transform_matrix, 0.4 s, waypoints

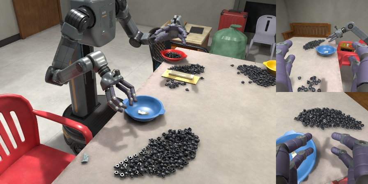R 540 -514 133, 76 -21 -62, -27 -96 0, 50, tips 22 -34 176, 22 34 176, -22 35 176, -22 -34 176. L 548 34 279, 16 -98 -7, -99 -16 -2, 151, tips 22 88 176, 22 -88 176, -22 -88 176, -22 88 176. Camera 1008 -1407 846, -35 76 -54, 90 43 2
right matrix: 0.597 -0.266 0.757 0.540 -0.162 -0.964 -0.211 -0.514 0.786 0.003 -0.619 0.133; gripper: 0.050; thumb: 0.022 -0.034 0.176; index: 0.022 0.034 0.176; middle: -0.022 0.035 0.176; ring: -0.022 -0.034 0.176
left matrix: -0.007 -0.987 0.159 0.548 -0.072 -0.158 -0.985 0.034 0.997 -0.019 -0.070 0.279; gripper: 0.151; thumb: 0.022 0.088 0.176; index: 0.022 -0.088 0.176; middle: -0.022 -0.088 0.176; ring: -0.022 0.088 0.176

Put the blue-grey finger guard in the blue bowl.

right matrix: 0.517 -0.471 0.715 0.507 -0.267 -0.882 -0.389 -0.660 0.813 0.011 -0.582 0.129; index: 0.022 0.035 0.176; ring: -0.022 -0.035 0.176
left matrix: -0.008 -0.987 0.159 0.548 -0.072 -0.158 -0.985 0.033 0.997 -0.019 -0.070 0.280
